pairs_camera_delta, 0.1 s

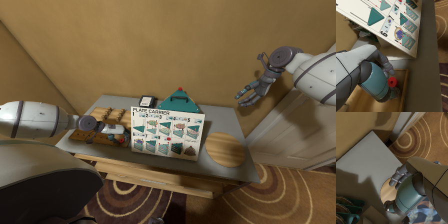R 422 -71 653, -71 55 44, 70 47 54, 44, tips 22 26 153, 30 90 154, 6 90 154. L -314 190 760, 0 71 71, -90 31 -31, 36, tips 21 -30 153, 29 -86 155, 6 -86 155. Base. Head 22 46. Camera 707, 0 -70 -72

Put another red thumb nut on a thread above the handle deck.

R: position x=+0 y=+0 z=+0 grip=-1 thumb thumb_x=+0 thumb_y=+0 thumb_z=+0 index index_x=+0 index_y=+0 index_z=+0 middle middle_x=+0 middle_y=+1 middle_z=+0 | L: position x=+0 y=+0 z=+0 grip=-10 thumb thumb_x=+0 thumb_y=-5 thumb_z=+0 index index_x=+1 index_y=+6 index_z=+0 middle middle_x=+0 middle_y=+4 middle_z=+0 | base forward=+0 left=+0 turn_left=+0.0
